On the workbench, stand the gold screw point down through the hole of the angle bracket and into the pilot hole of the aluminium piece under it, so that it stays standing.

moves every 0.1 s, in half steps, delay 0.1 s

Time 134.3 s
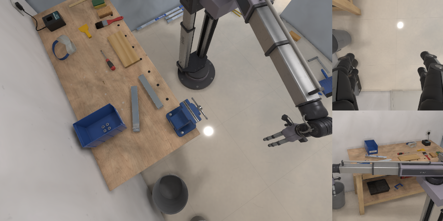C574 R645715278500600500585500552126t518426647i518574647m482574647r482426647e639653302

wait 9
R498500502500502500500
R489500515496510498500t500506500i500494500m500494500r500506500
R476500532494520498500t500512500i500489500m500489500r500511500
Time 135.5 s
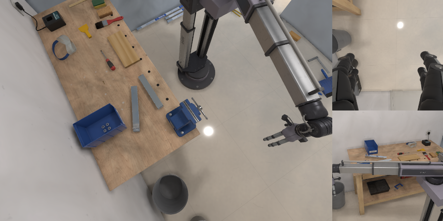C574 R645715278500600500585500552126t518426647i518574647m482574647r482426647e638653302

R460498551490532497500i500489500m500489500r500511500
R447498566485544493500t500509499i500489499m500489499r500511499
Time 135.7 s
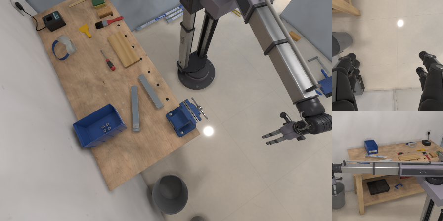C574 R643715281501600498589501546120t518432647i518568647m482568647r482432647e636653307

R432496582483558491500t500506500i500489500m500489500r500511500
R423494590483566489500t500506500i500489500m500489500r500511500
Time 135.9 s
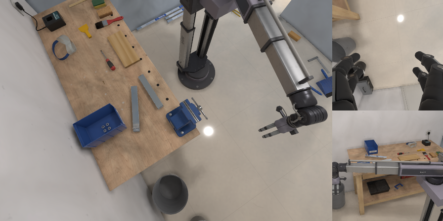C574 R637714288502600492595501531107t518438647i518561647m482561647r482439647e630653317

R417494591485570487500t500506500i500488500m500488500r500512500
R411492591485574483500t500506500i500489499m500489499r500511499
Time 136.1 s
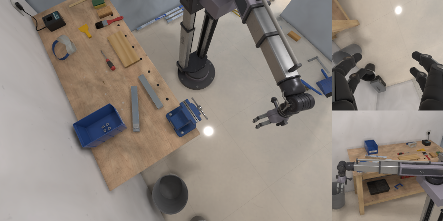C574 R629714297503599485600498508096t518442647i518555647m482555647r482446647e622653330

R411492585485576483500t500507500i500489494m500489494r500511494
R406490584484578481500t500508500i500488489m500488489r500512489
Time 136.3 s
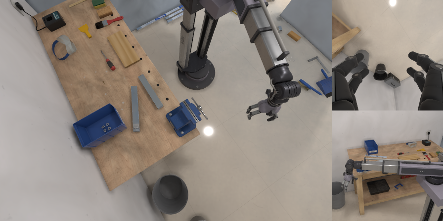C574 R620713306504598479598492481086t518446647i518548647m482548647r482452647e613653344

R402490578486578479500t500509499i500487485m500487485r500513485
R400490574486578477500t500509495i500489489m500489489r500511489
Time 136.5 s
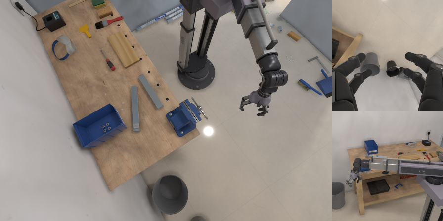C574 R610712315504596472588484455073t518451647i518540642m482540642r482460642e605653357

R401490568488578477500t500509492i500489494m500489494r500511494
R397490566488580477500t500509488i500490498m500490498r500510498
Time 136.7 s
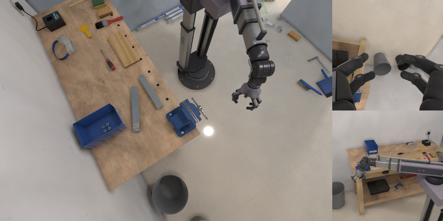C574 R600711323503594466570474434059t518456645i518532633m482532633r482468633e596653369

R393490561488580475500t500512488i500489499m500489499r500511499
R390490555488580475500t500510492i500494500m500494500r500506500
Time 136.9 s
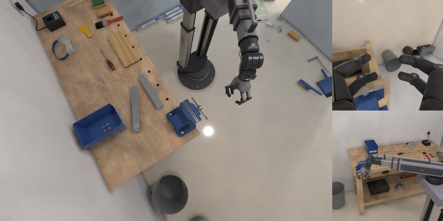C574 R589710330501592461545465418048t518463639i518526631m482526631r482474631e588653379

R388492551488580473500t500508496i500495500m500495500r500505500
R389492547488578475500t500506499i500496500m500496500r500504500
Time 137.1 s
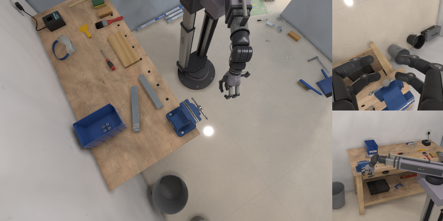C574 R577709336498590457516458411035t518470632i518521631m482521631r482479631e580653388

R385492545488578475500t500505500i500497500m500497500r500503500
R385492543488576475500t500507500
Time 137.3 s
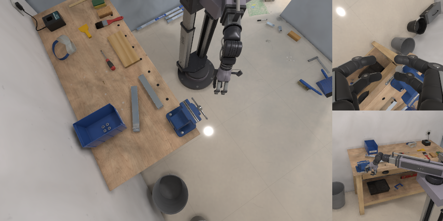C574 R565708342494589454485454412029t518474631i518519631m482519631r482481631e572653394

R383494540488576473500t500506500
R383494538486576473500t500506500
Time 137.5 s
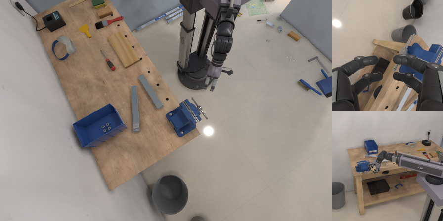C574 R553707346490587453458453422024t518477631i518517631m482517631r482483631e565653400

R386494533486572475500t500501499i500497499m500497499r500503499
R382494534486572475500t500503497i500492496m500492496r500508496
